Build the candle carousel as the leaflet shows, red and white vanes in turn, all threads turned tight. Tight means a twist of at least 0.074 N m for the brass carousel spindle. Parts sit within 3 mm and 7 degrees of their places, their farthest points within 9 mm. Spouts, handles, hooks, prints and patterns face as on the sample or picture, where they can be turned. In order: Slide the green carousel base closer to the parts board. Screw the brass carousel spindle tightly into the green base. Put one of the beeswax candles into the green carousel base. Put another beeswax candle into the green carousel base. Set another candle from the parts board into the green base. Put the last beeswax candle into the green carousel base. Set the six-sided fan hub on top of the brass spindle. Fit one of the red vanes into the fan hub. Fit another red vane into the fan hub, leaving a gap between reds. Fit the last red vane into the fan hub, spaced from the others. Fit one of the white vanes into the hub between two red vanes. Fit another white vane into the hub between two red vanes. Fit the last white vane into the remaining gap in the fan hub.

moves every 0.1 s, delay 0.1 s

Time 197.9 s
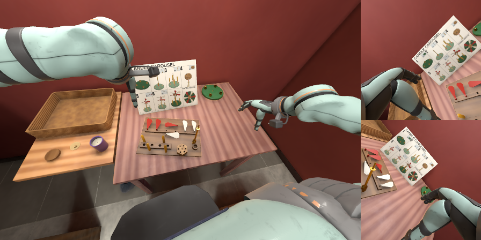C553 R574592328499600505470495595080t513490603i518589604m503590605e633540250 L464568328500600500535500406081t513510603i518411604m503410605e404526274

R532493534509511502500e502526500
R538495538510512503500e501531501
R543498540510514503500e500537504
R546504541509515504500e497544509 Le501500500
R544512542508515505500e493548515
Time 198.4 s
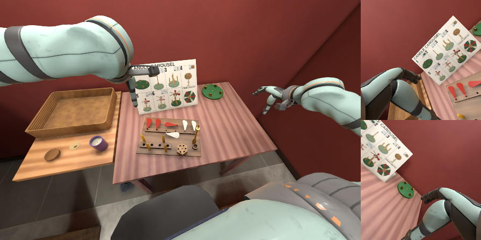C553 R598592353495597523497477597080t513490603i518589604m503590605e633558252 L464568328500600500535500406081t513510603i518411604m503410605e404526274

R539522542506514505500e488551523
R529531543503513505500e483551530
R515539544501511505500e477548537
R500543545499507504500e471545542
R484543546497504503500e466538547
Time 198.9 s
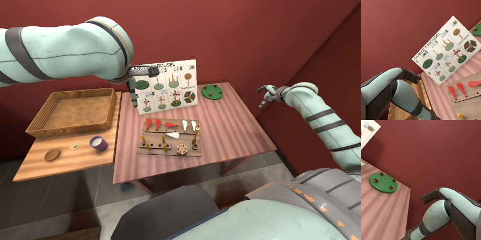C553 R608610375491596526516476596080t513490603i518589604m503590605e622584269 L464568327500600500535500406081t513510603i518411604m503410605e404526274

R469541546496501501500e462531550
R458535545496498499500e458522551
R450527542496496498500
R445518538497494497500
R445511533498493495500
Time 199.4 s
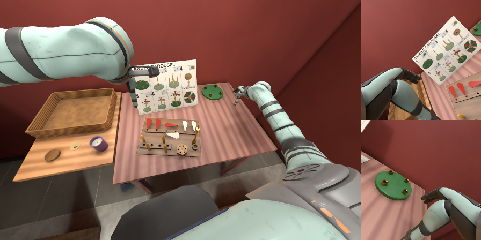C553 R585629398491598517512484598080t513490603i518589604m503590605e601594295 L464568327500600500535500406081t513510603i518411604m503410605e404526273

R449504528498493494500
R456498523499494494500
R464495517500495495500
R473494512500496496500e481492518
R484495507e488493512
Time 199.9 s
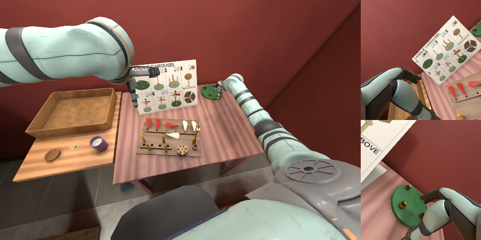C553 R564629410499599514500486599080t513490603i518589604m503590605e585591309 L464568327500600500535500406081t513510603i518411604m503410605e404525273

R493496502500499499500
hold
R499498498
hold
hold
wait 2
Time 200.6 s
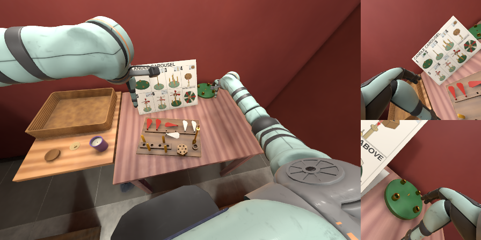C553 R562629411500599514499486599080t513490603i518589604m503590605e583590311 L464568327500600500535500406081t513510603i518411604m503410605e404525273

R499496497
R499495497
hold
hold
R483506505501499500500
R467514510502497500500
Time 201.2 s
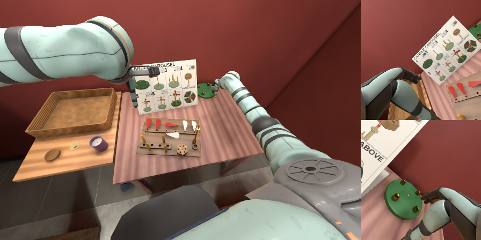C553 R561629411500599514499486599080t513490603i518589604m503590605e581590311 L464568327500600500535500406081t513510603i518411604m503410605e404525274

R467518510502496500500
R475520507502497500500
R485520504502498500500
R493518500
R497515498
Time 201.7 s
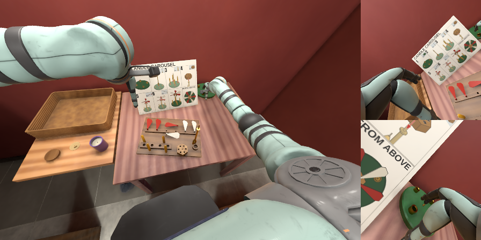C553 R548640416499599516493484598080t513490603i518589604m503590605e570591315 L465568327500600500535500406081t513510603i518411604m503410605e405525273

R499511498
R499508498
R499505498
hold
hold
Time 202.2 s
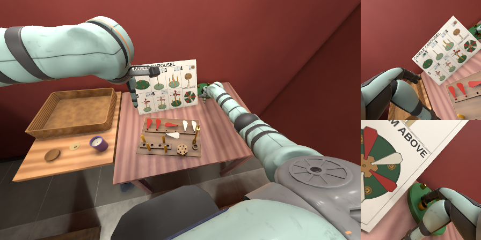C553 R548646416499599517494483598080t513490603i518589604m503590605e567591315 L465568327500600500535500406081t513510603i518411604m503410605e405525273

R501498498
hold
hold
R501497495
R503496491500499500500
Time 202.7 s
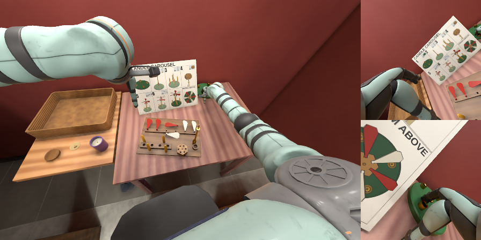C553 R548647415499599517494483598080t513490603i518589604m504590605e568592315 L465568327500600500535500406081t513510603i518411604m503410605e405525273

R509496488499496500500
R515497484498494500500
R521497479498491500500
R525497475498488500500i499498501
R528497471498486500500
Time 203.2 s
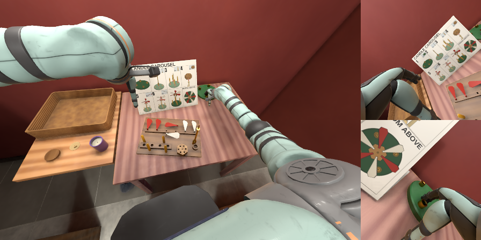C553 R557646406497599514480486597080t513490603i518591604m503590605e583595307 L465568327500600500535500406081t513510603i518411604m503410605e405525273

R530497467497485499500
R531497463496485499500i499497501
R530497461497487499500
R527497458497492499500
R523497456
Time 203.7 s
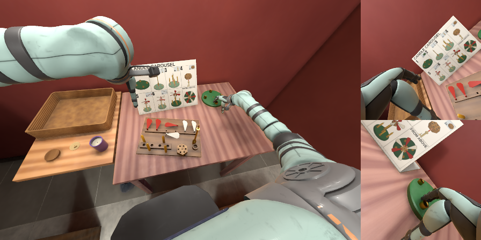C553 R573645387497600508457491590080t513490603i517588604m503591605e604593293 L464568327500600500535500406081t513510603i518411604m503410605e404525273

R520497456498499500500m500498500
R518498455i500499500
R517498455498500500500i501500500m500497501
R516498455i501501500
R515498457498500499500i500502500m501496501
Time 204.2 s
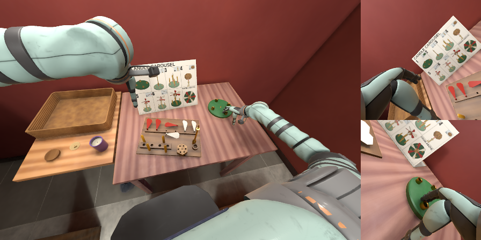C553 R583645363497600506457494590080t513490603i518588604m503592605e620587272 L464568327500600500535500406081t513510603i518411604m503410605e404526274

R514498461
R512498467m501495501
R509498472499500500500
R507498479
R504497487499500500500m500497500
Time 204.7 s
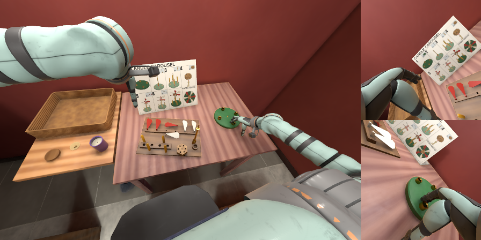C553 R589644347498600504457495590080t513490603i517587605m504589606e626581259 L464568327500600500535500406081t513510603i518411604m503410605e404526274

R501493494
R498486500499499500500
R494477501498495499500
R488471501497491498500m499501500
R483470498498488499500m499502500
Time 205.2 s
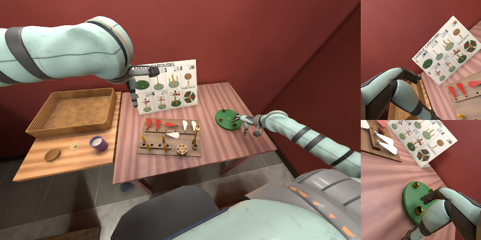C553 R587636346500600501451499587080t513490603i517587605m504587606e629573261 L464568327500600500535500406081t513510603i518411604m503410605e404526274

R481472495499487500500m500503500
R487483495500492500500
R495493498
R499498499
hold
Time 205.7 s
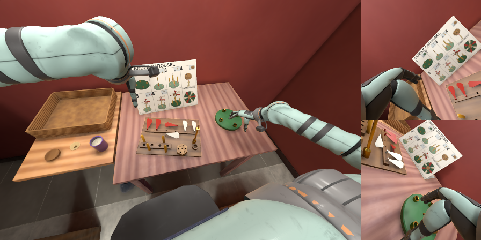C553 R582629345500600500440500580080t513490603i517588605m504590606e630567264 L464568327500600500535500406081t513510603i518411604m503410605e404526274

hold
Rm500494500
Ri498502499m500474496
Ri496502499m500454479
Rm501456465
Rm503474463
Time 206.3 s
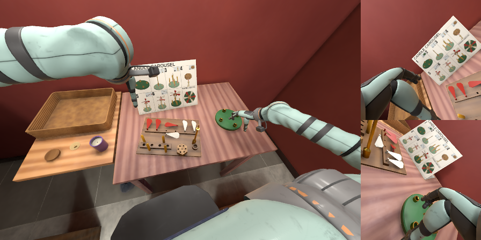C553 R582629345500600500441500580065t513490603i514589604m503545587e630567264 L464568327500600500535500406081t513510603i518411604m503410605e404526274

hold
Ri499500500
Rm500500496
R499497499t500502501i499497501
R495493497498504503500t500508501i500492501m500500499e500500500
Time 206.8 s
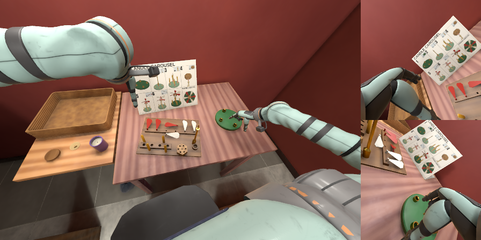C553 R582629345500600500441500580061t513489603i513589604m505537563e630567264 L464568327500600500535500406081t513510603i518411604m503410605e404526274

R489489495496508505500t500511498i500488496e500499501
R479489491496510506500t500512494i500488492
R469490488496510507500i500489487
R459492484496510508500i500490490
R453495481497510508500t497497492i501490495e494518505
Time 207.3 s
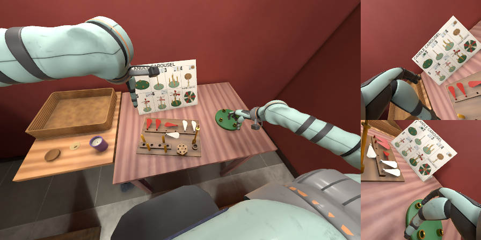C553 R571625341489599494454500589031t516509604i513570595m505537562e629568265 L464568327500600500535500406081t513510603i518411604m503410605e404526274

R450498481497510508500i501490499e491528506
R449500481497510508500t499499488i501492500e486535508
R449502480497510508500t500507492e482540508
R450504481497510509500t500511495i500496500e477544506
R457505484498511509500t500510497
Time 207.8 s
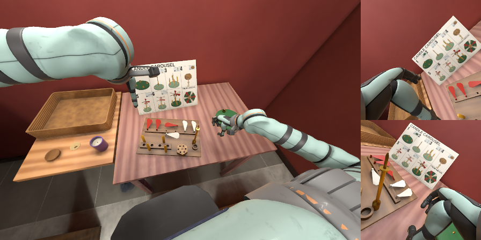C553 R543625330474596492472500596024t514511592i514558592m505537562e621588268 L464568327500600500535500406081t513510603i518411604m503410605e404526274

R464506486498511509500t500509499i500498500
R474508489498510508500t500501500i500498499
R484508493499509507500t500500499i501496498m500500499
R493505496500505505500t500501500i500500499m500500501
R498501498t501504500m500500501
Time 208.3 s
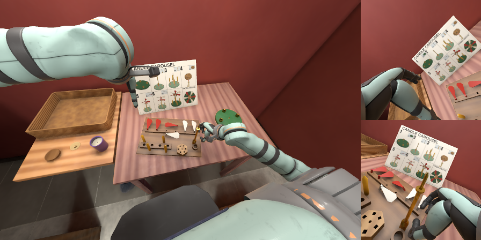C553 R528630325458591496490500600014t514519590i515554591m505537562e611603263 L464568327500600500535500406081t513510603i518411604m503410605e404526274

Rt501504500i500502501
Rt500501499i500499500m500500499
Rt500501500i500500501m500500499
Rt500502500i500498500
Rt500501500i500501500
R500499499m500500501
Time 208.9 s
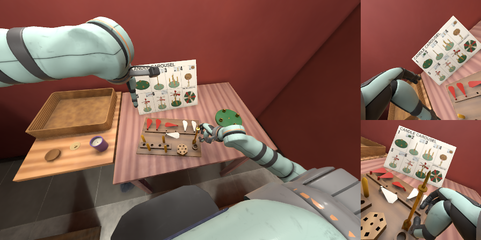C553 R528630325458591496490500599010t514523590i515556591m505536562e611603263 L464568327500600500535500406081t513510603i518411604m503410605e404526274

hold
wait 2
R497503499
R494508499
R493512498
R493513498
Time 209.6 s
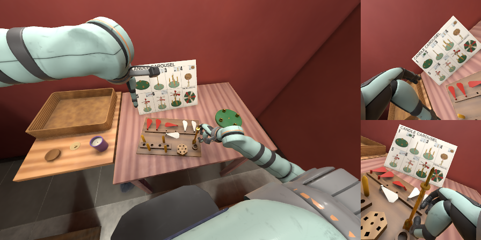C553 R526633325458591496490500599011t514523590i515556591m505536563e608605262 L464568327500600500535500406081t513510603i518411604m503410605e404526274

R494511498
R496507498
R497503499
hold
hold
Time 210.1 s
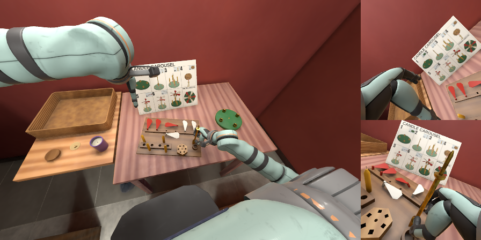C553 R524638325458591496490500599011t514523590i515556591m505536563e606608262 L464568327500600500535500406081t513510603i518411604m503410605e404526274

Rt500502500i500498500
Rt500505500i500495500
hold
Ri501495500
Ri501495500
Ri501495500
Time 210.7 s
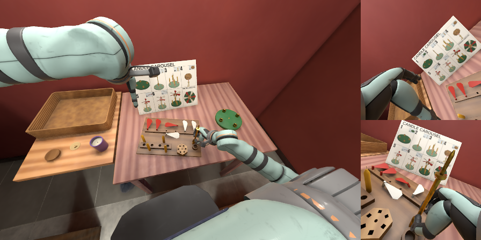C553 R524638325458591496490500599003t514527590i515551592m505536563e606608261 L464568327500600500535500406081t513510603i518411604m503410605e404526274

Rt500502500i500495500
Rt500503500i500495500
Rt501504500i500499500
Rt501501499i501499499m500500499
Rt501503498i501496497m500500498
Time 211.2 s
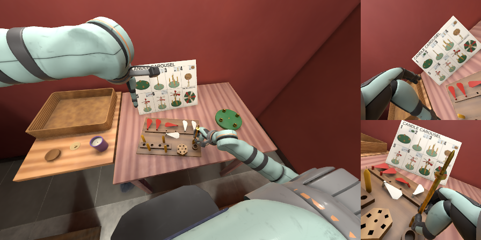C553 R524638325458591496490500599000t514529591i516546592m505536563e606608262 L464568328500600500535500406081t513510603i518411604m503410605e404526274

Rt501504497i501495496m500500497
Rt500504498i500495497m500500497
R500498498t500505498i501494498m500500497
Rm500500497
hold
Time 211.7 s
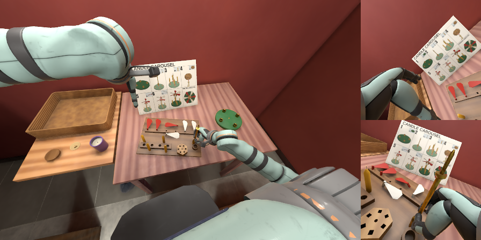C553 R524638325458591496490500599000t515529590i516545592m505537559e606607261 L464568327500600500535500406081t513510603i518411604m503410605e404526274

Rm500500497
R499497499
R499491499
R501483500500501500500m500500498
R507475504500502500500
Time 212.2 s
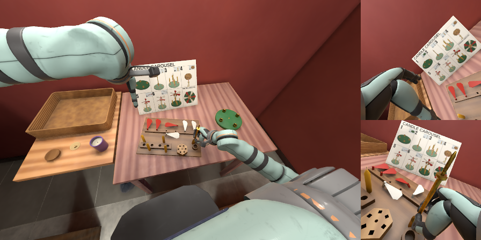C553 R524636325458591496490500600000t514529590i516545592m505537555e607607262 L464568327500600500535500406081t513510603i518411604m503410605e404526274

R515471510500503500500
R527473519500504500500i500495496m500501499
R537478527500504500500
R542484530500504500500
R543489531501505499500
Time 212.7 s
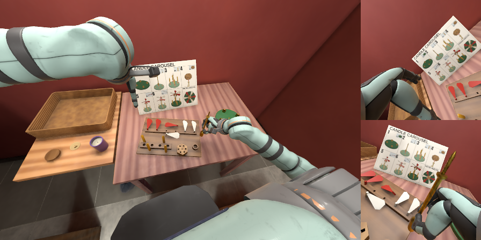C553 R538623335457590498496500600000t514529590i516545592m505538553e617595267 L464568327500600500535500406081t513510603i518411604m503410605e404526274

R543492531501505499500
R544495531500505500500
R544497531500504500500
R544500531501504499500
R544504531501505499500e500497506
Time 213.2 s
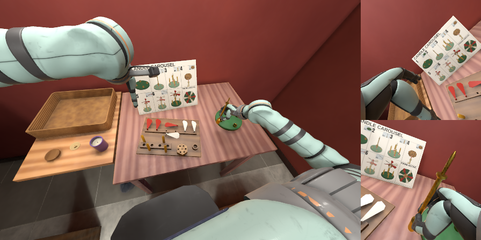C553 R562621353457590501505501600000t514529590i516545592m505538553e623584268 L464568327500600500535500406081t513510603i518411604m503410605e404526274

R542508530501505500500
R535511525501505500500
R527514519500505499500
R517516511500504499500
R508514505501504499500
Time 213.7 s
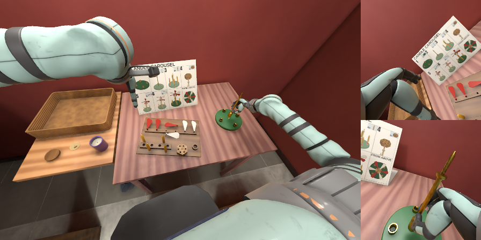C553 R581628368457590505513500599000t514529590i516545592m505538553e620586272 L464568327500600500535500406081t513510603i518411604m503410605e404526274

R502508500
hold
hold
hold
hold
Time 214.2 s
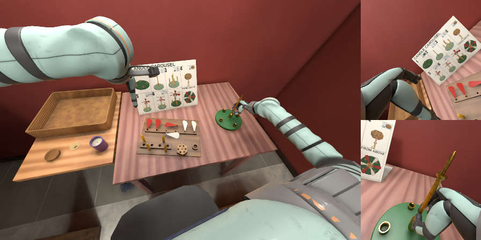C553 R583631369458591507516499599000t514529590i516545592m505538553e620588271 L464568327500600500535500406081t513510603i518411604m503410605e404526274

hold
hold
R499497499
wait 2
R500499499501500499500
R499500499502500498500
R499501498
R500501498
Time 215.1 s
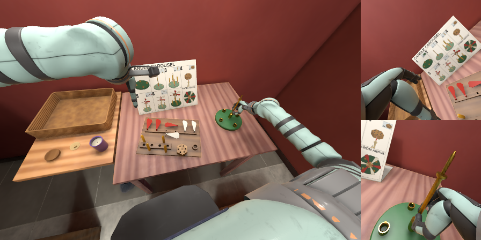C553 R582632369460591509516498599000t514529590i516545592m505538553e619589271 L464568327500600500535500406081t513510603i518411604m503410605e404526274

R500501499
R499501499
R499502498501500500500
R499502498
R500500499
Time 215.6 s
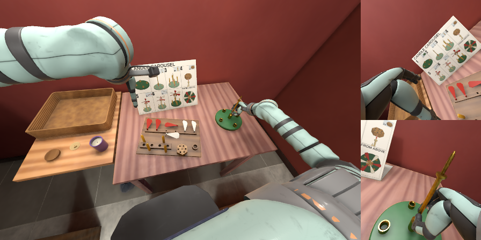C553 R583634369460591509516497599000t514529590i516545592m505538553e619590270 L464568327500600500535500406081t513510603i518411604m503410605e404526274

hold
hold
hold
R500499498500509500500t501506497i501494496
R500499498500519500500t501507497
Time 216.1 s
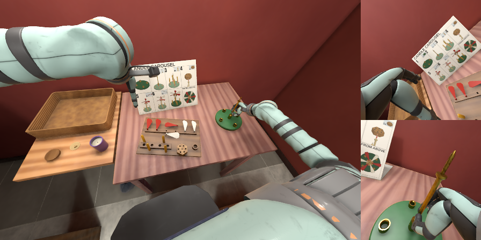C553 R583634369460591512521497598000t514529590i516545592m505538553e618591270 L464568327500600500535500406081t513510603i518411604m503410605e404526274

R500499497500528500500i501493496
R500499497500535500500e471537496
R499498497500540500500
R498498497500543499500
R498498497500543499500
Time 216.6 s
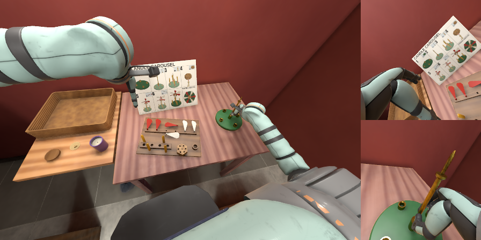C553 R584634369475591533576497564000t514529590i516545592m505538553e602609269 L464568327500600500535500406081t513510603i518411604m503410605e404526274

R497498498500541500500
R497498498500537500500
R497498498500534499500
R497498498500533499500e451506524
R497498498500532499500
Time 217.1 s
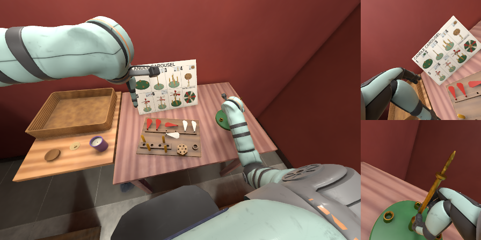C553 R584634368505591541600497495000t513529590i516545592m505538553e573619280 L464568327500600500535500406081t513510603i518411604m503410605e404525274

R497498498500530499500
R497498499500529500500
R497498499500525500500
R498498500499520500500
R498499499499511500500
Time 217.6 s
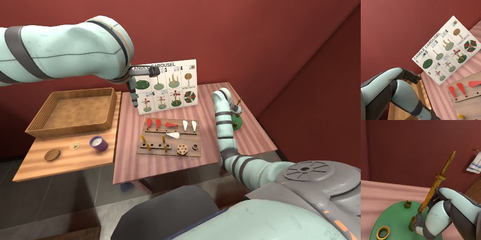C553 R584634368521591535589497454000t513529590i516545592m505538553e553615291 L465568327500600500535500406081t513510603i518411604m503410605e405525274

R498498499500504500500
hold
hold
R500499499500499500500t502505498i501495497
R500498498500498500500t500502499i500498499
